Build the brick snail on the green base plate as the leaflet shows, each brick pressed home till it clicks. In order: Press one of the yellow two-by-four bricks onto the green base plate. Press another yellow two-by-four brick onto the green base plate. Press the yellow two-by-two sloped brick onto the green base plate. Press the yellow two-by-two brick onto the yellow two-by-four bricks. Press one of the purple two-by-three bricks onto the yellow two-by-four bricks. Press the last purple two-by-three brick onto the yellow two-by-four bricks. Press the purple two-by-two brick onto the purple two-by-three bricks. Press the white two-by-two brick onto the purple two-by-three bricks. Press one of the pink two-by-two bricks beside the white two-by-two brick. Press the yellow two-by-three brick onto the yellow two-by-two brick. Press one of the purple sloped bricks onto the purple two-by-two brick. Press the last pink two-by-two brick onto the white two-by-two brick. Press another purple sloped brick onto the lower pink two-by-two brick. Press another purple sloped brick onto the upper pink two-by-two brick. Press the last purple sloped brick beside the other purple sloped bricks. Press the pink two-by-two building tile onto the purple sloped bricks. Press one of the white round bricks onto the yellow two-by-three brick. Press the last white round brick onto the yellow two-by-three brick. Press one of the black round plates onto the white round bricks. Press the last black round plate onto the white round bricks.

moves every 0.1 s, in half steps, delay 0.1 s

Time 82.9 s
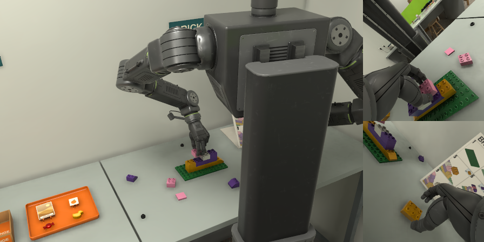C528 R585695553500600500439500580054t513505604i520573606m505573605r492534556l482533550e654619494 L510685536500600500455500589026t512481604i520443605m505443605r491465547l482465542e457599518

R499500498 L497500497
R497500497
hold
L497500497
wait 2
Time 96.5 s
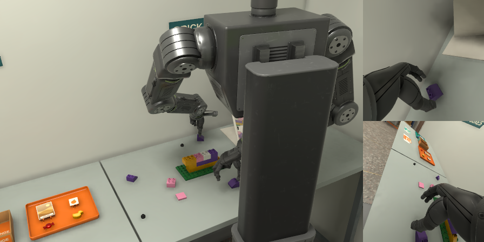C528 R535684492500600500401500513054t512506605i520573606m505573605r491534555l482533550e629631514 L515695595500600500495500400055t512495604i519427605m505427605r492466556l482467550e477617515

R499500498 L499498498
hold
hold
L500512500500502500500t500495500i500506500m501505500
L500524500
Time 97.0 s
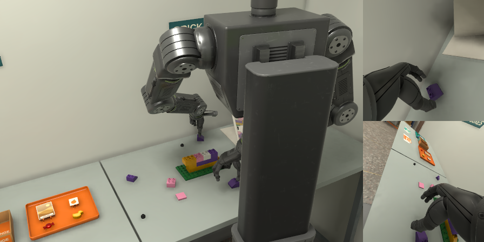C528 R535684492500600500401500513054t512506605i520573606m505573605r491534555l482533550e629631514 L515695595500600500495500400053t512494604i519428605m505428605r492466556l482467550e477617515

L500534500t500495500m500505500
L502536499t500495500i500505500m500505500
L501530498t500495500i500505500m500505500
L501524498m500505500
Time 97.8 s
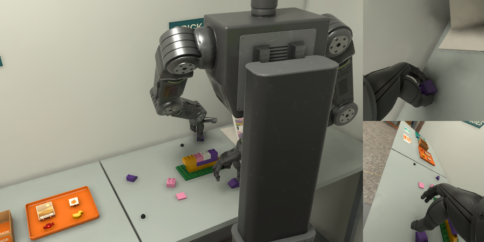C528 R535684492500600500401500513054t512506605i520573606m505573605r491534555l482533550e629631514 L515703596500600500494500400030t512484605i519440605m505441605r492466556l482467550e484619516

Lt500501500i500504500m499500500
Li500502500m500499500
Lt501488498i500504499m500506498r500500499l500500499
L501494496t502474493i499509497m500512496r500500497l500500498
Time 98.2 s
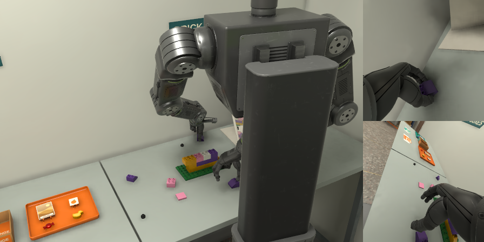C528 R535684492500600500401500513054t512506605i520573606m505573605r491534555l482533550e629631514 L515703596500600500494500400030t512485605i520442605m505441605r492466556l482467550e484619516

L505474489t503467488i499513496m499515494
L510450474502502501500t503469489i498514496l501500498
L520432446506502500500i498515496m499516494r500500498l501499498e419502465
L529422417509498498500t503470489i498516495r500500498
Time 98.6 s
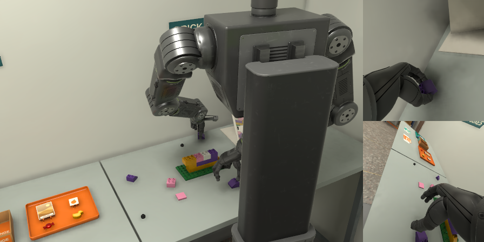C528 R535684492500600500401500513054t512506605i520573606m505573605r491534555l482533550e629631514 L517697592500600501493501400026t513481604i519442605m504443605r492466552l482467547e477619513

L534422393509490498500r500500498l500500498
L534426379507478498500
L527434374502466499500i499515495r500500498l500500498
L520442379496458499500e480526440
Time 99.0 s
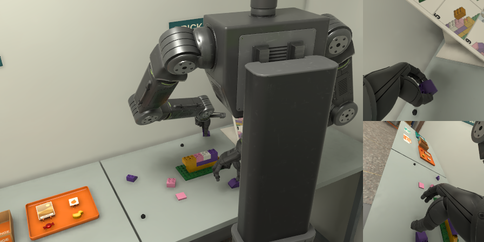C528 R535684492500600500401500513054t512506605i520573606m505573605r491534555l482533550e629631514 L522685574500600505503505400026t513481604i519443605m504443605r492466550l482466545e466623501

L509456398494460498500e490520455
L504470422494468500500r500499498l500499498
L506480437494476498500e517534449
L517478449497482497500e569572393
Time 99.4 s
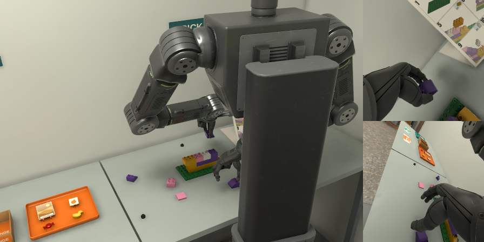C528 R535684492500600500401500513054t512506605i520573606m505573605r491534555l482533550e629631514 L524679561500600503521503402026t513481604i519443605m504443605r492466548l482466544e465625496

L508486444496478499500e628596329
L495500425495472503500r500499499e636580317
L484522414494468505500e611548343
L488538430496474505500e568518399
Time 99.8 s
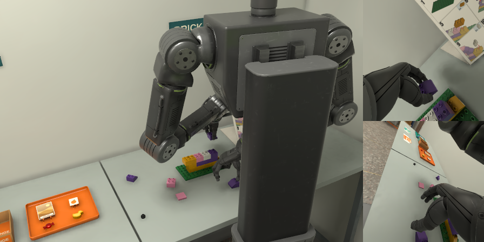C528 R535684491500600500401500513054t512506605i520573606m505573605r491534555l482533550e629631514 L525678549501600500535500406026t512481604i519443605m504443605r492464547l482465543e484639468

L496544459499482502500
L498534485
hold
hold
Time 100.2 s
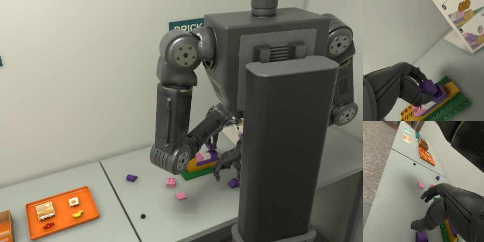C528 R535684492500600500401500513054t512506605i520573606m505573605r491534555l482533550e629631514 L524684544500600500543500409026t513481604i519443605m504443605r492464547l482465543e489640462

hold
hold
L504502495499502502500
L508504494499504504500
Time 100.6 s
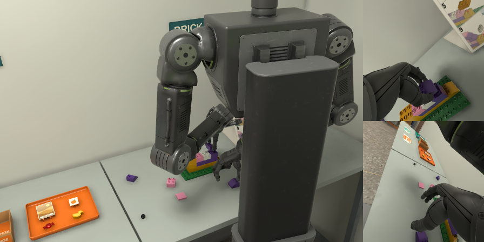C528 R535684492500600500401500513054t512506605i520573606m505573605r491534555l482533550e629631514 L524684544500600500543500409026t513481604i519443605m504443605r492464547l482465543e489640462

L511508493
R501500498 L508508494499504502500
L503508497
L498506499
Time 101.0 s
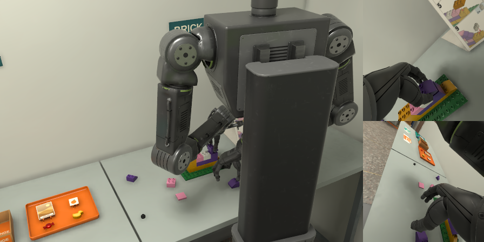C528 R535684492500600500401500513054t512506605i520573606m505573605r491534555l482533550e629631514 L526685544499600499541500409026t513481604i519443605m504443605r492464547l482465543e490640462

L496506499
L494504498
L497502495
L502500494t502469488
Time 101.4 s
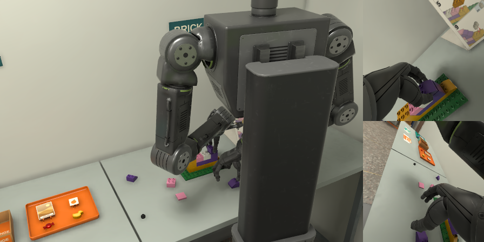C528 R535684492500600500401500513054t512506605i520573606m505573605r491534555l482533550e629631514 L525686543499600499540500408026t513481604i519443605m504443605r492464547l482465543e489640461

L505500497
L506500502
L503500505
L499500504
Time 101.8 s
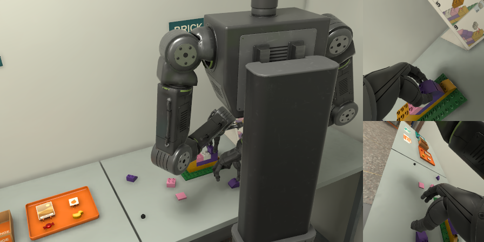C528 R535684492500600500401500513054t512506605i520573606m505573605r491534555l482533550e629631514 L526686543499600499540500408026t512481604i519443605m504443605r492464547l482465543e489640461

L495500503
L494502498
hold
L500502494
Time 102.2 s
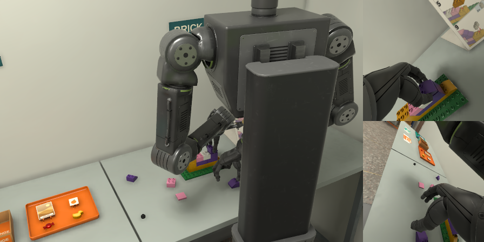C528 R535684492500600500401500513054t512506605i520573606m505573605r491534555l482533550e629631514 L525686544499600499540500408026t512481604i519443605m504443605r492464547l482465543e489640462

L502510494
L502518494
L501520496
L501516496
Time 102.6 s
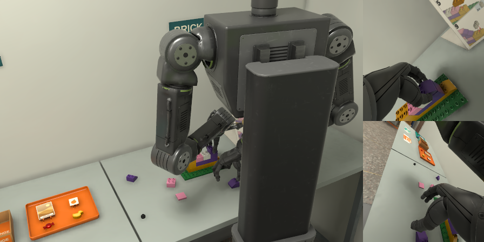C528 R535684491500600500401500513054t512506605i520573606m505573605r491534555l482533550e629631514 L525687544499600500540500408026t512481604i520443605m504443605r492464547l482465543e489640461

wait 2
L501508496t501484496i499508498m501509497
L501506496t500501500i500501500m500501500
L501504496i500499500m500499500
L501498496t500501500i500499500m499499500
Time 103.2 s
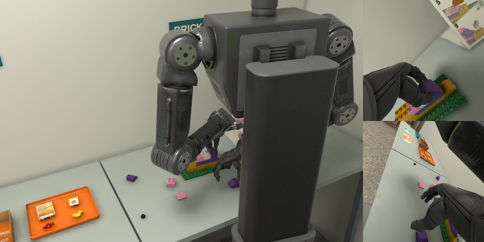C528 R535684492500600500401500513054t512506605i520573606m505573605r491534555l482533550e629631514 L525688543499600499540500408029t512483604i519442605m505441605r492464547l482465543e490640461

L499472498t500501500i500498500m500498500
L495442494502500501500t500502500i500497500m500498500
L488410490511504503500t501508500i500492500m500492500r500500502l500500502e493498475
L479392481521514506500t501512500i500487500m500487500r500501503l500501503e496496444
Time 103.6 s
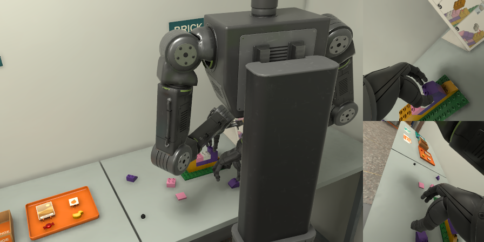C528 R535684492500600500401500513054t512506605i520573606m505573605r491534555l482533550e629631514 L525680543498600501540501408035t512486604i520437605m504438606r492464547l482465543e489640460

L460390472527538506500t501509500i500490500m501489500r500501506l500502505e469486416
R496500499 L444398464527562506500r500501505e414468412
R475504507 L423414464524580503500l500500503e340440436
R446508519 L409432471515588500500l500500501e283408477
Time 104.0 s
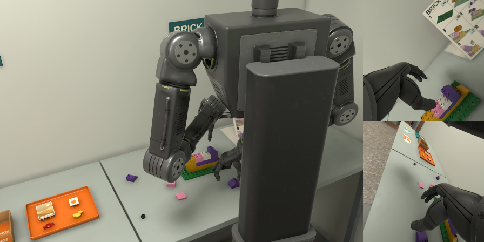C528 R535684492500600500401500513054t512506605i520573606m505573605r491534555l482533550e629631514 L519665539497599514519514403054t513494604i520428605m505427606r492466553l482467548e485638450

R413514534500498500500 L404466494496590499500r500500502l501500501
R389516544 L404496521476588503500l501500502
R376518553498498499500e379512535 L413518555466586509500l500500501
R371520555500498500500e373504533 L424522580469584514500l500500501
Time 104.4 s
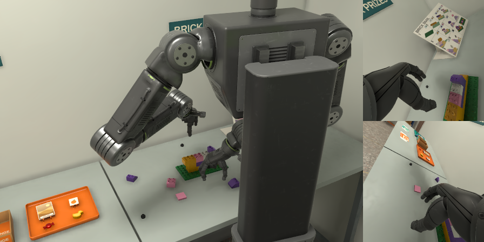C528 R521686497500600500401500513054t512506605i520573606m505573605r491534555l482533550e618634516 L504661538504599511469511406055t513495604i520428605m505427606r492466555l482467550e451623452

R371520555500498500500 L445518594480582511500
R372518552 L463516595492578506500
R379516548499498502500 L479522577499566502500
R392518541 L488528553504550499500
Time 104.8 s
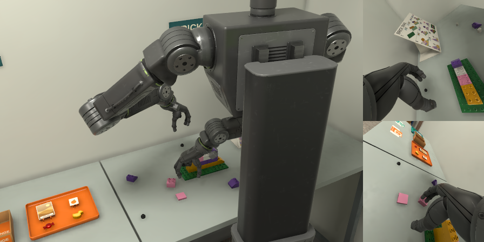C528 R497690507501600500401501511054t512506605i520573606m505573605r491534555l482533550e592633521 L494665554499600498427498432055t513495604i520428605m505427606r492466555l482467550e439611477

R415522533 L494524525504530499500
R441524524
R469518514502500501500
R488510507 L504500499500502500500
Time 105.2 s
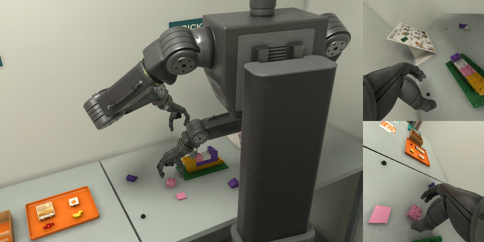C528 R484694511500600499401501511054t512506605i520573606m505573605r491534555l482533550e579631521 L493668558500600500418500442055t513495604i520428605m505427606r492466555l482467550e441611481

hold
hold
hold
hold
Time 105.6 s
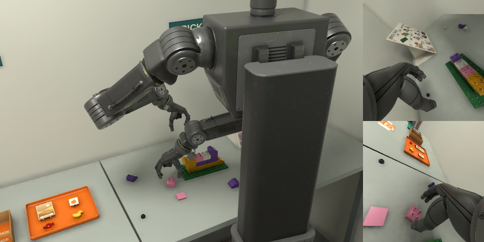C528 R484695512500600500401500511054t512506605i520573606m505573605r491534555l482533550e578631520 L493669558500600500418500443055t513495604i520428605m505427606r492466555l482467550e441611482

hold
hold
R505500497
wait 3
R504510501t500502500i500499500m500497500 L503500497
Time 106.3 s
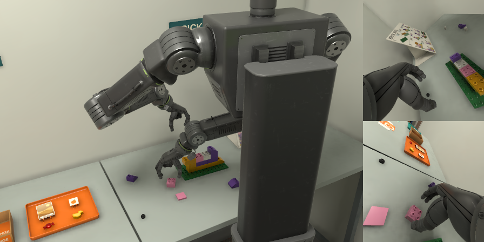C528 R484695512500600500401500511054t512506605i520573606m505573605r491534555l482533550e579631520 L493669558500600500418500443055t513495604i520428605m505427606r492466555l482467550e441611482

R505520504499498502500t500504500i500496500m500495500
R505530504m500495500
R504532501t500504500i500496500m500495500 L502498499
R502528501t500504500i500496500m500495500
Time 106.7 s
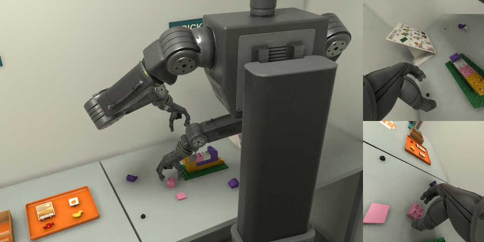C528 R484699513500600500400500510046t512509605i520569606m505567605r491534555l482533550e578631520 L493669558500600500418500443055t513495604i520428605m505427606r492466555l482467550e441612481

R502520499t500504500i500495500m500495500
R502512499t500504500i500495500m500495500
Rt500504500i500494500m500495500
Rt500504500i500494500m500495500
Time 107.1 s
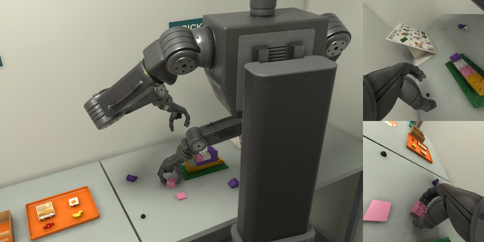C528 R484702513500600500400500510035t512514605i520563606m505561605r491534555l482533550e577631519 L493669558500600500418500443055t513495604i520428605m505427606r492466555l482467550e441611481

Rt500505500i500493500m500495500
Rt500505500i500493500m500495500
Rt500500499i500493500m500499500
Rt501508499i499496499m500497499
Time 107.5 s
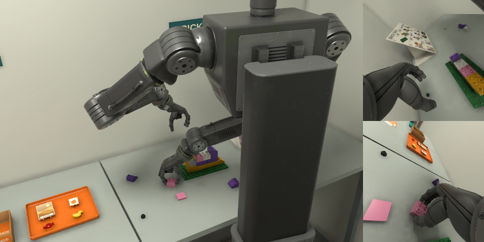C528 R484702513500600500400500510029t512515605i521557606m505557606r491534555l482533550e577631518 L493669558500600500418500443055t513495604i520428605m505427606r492466555l482467550e441611481

R502496499t502521495i498492497m500492496r500500498l501500499
R506478500t503532490i498487495m500487494l501500498
R512454502501504502500t503532489i498485495m499486494r500500497e523498521
R527428508503520511500t503532488i498483494m499485494l500500498e558512509
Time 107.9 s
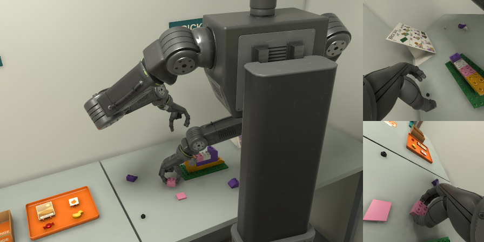C528 R485700513500600500400500510026t513518604i520556606m506557605r491534554l482533548e578631519 L493669558500600500418500443055t513495604i520428605m505427606r492466555l482467550e441611481

R544414515504542520500r500500498l500500498e586526484
R563410525507560525500r500500498
R580414534511570526500r500500498l501501498
R590430548511574518500
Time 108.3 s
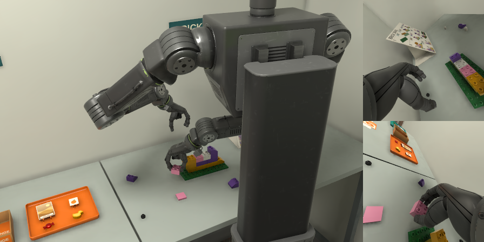C528 R493685516488599505408487536025t512518604i520557606m505557605r492534551l482534546e594636515 L493669558500600500418500443055t513495604i520428605m505427606r492466555l482467550e441611481

R594450562507576506500r500500498l500500498
R595472574496576493500
R589486581486574485500
R578492582482568484500r500501498l500501499e503502489
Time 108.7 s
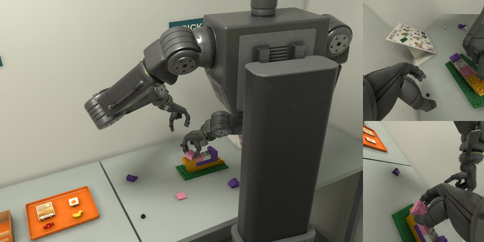C528 R508679528491599509431488571025t512518604i520557606m505557605r492534549l482534544e604639506 L493669558500600500418500443055t513495604i520428605m505427606r492466555l482467550e441611481

R563496575481558486500
R547504560484546489500
R532512545490534493500
R520512525495522496500
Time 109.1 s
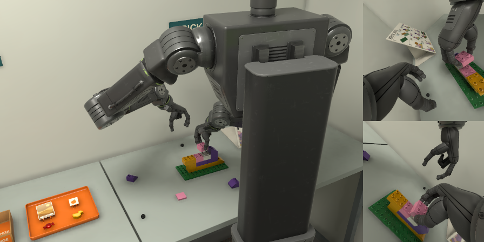C528 R516679538499600501452498588025t512518604i520557606m505557605r492534548l482535543e604639506 L493669558500600500418500443055t513495604i520428605m505427606r492466555l482467550e441611481

hold
hold
R502500499
hold
hold
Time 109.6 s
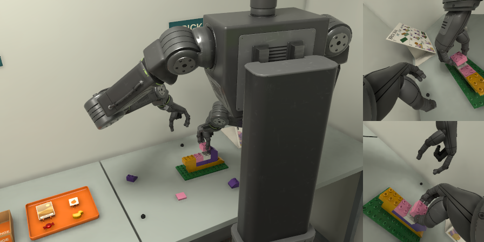C528 R518680540500600500458500591025t512518604i520557606m505557605r492534548l482535543e603639506 L493669558500600500418500443055t513495604i520428605m505427606r492466555l482467550e441611481

R502506499502502501500
R502514499502504501500
R503520497
R502522499500502500500
R504516499
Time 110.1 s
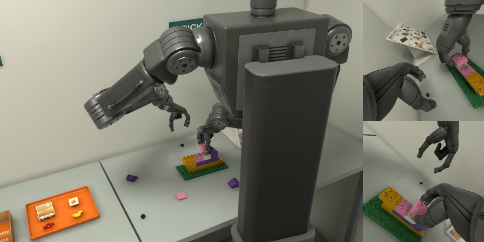C528 R518682540500600500460499591025t512518604i520557606m505557605r492534548l482535543e603639505 L493669558500600500418500443055t513495604i520428605m505427606r492466555l482467550e441611481

R508512502
R508508502
R506506502
hold
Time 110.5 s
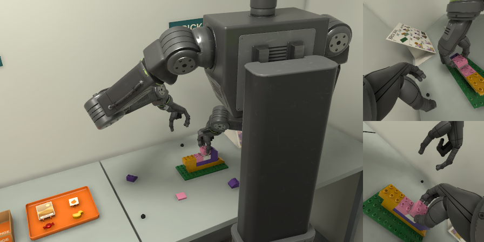C528 R518685541500600500460500592025t512518604i520557606m505557605r492534548l482535543e603639505 L493669558500600500418500443055t513495604i520428605m505427606r492466555l482467550e441611481

R503502497
R502502499
R501502502
R501500504
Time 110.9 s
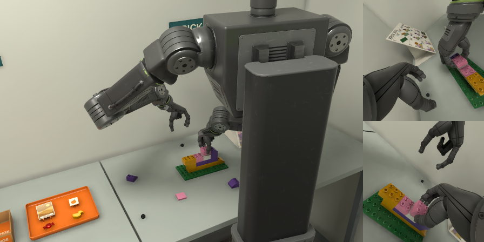C528 R518685541500600500460500592025t512518604i520557606m505557605r492534548l482535543e603639505 L493669558500600500418500443055t513495604i520428605m505427606r492466555l482467550e441611481

R501500504
R502500501
R503502497
R506510495
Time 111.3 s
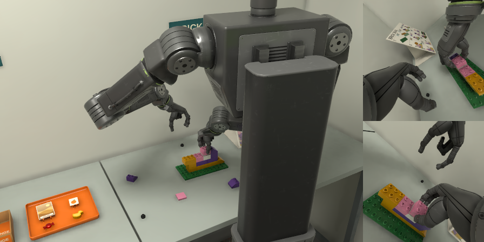C528 R518685541500600500460500591025t512518604i520556605m505557605r492534548l482535543e603639505 L493669558500600500418500443055t513495604i520428605m505427606r492466555l482467550e441611481

R506518495
R506520495
hold
hold
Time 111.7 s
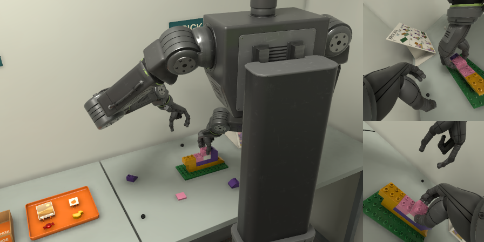C528 R518686541499600501460499592025t512519604i520557605m505557605r492534548l482535543e603639504 L493669558500600500418500443055t513495604i520428605m505427606r492466555l482467550e441611481

hold
R505508497t502516496i499491498m500492498r500501500
R505506497t500501500i500500501m500499500r500500499
R505504497t500499500i500501500m500501500r500499500
R505498497t500499500i500501500m500501500r500499500
R507472498500498500500t500498500i500502499m500502500
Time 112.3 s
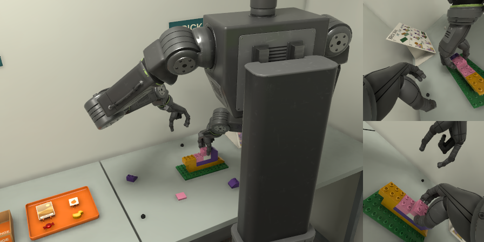C528 R519687541500600500460500592029t512516604i520559606m505559605r492534548l482535543e603639504 L493669558500600500418500443055t513495604i520428605m505427606r492466555l482467550e441611481

R512448502500494500500t500498500i500502500m500502500e518496518
R538436513502476501500t500493500i500508500m500508500r500500502l500500501e555486539
R566442524502454501500t500490500i500512500m500513500r500501504l501498503 L506500495500502500500
R601458520502438501500t500491500i500511500r500500504l500498504 L522504482500514500500
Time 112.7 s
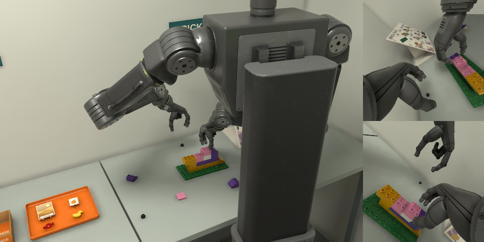C528 R522679542500600501453499589039t512512605i520564606m505564605r492534549l482535544e606639507 L493669558500600500418500443055t513495604i520428605m505427606r492466555l482467550e441611481

R623472507500430500500l500499502 L542508463499532502500
R637478489499426498500r500500502l500500501 L567506436499552502500
R639478475496426493500r500500502l501500501 L583502418500568500500
R638478464495426490500 L593490407500576500500
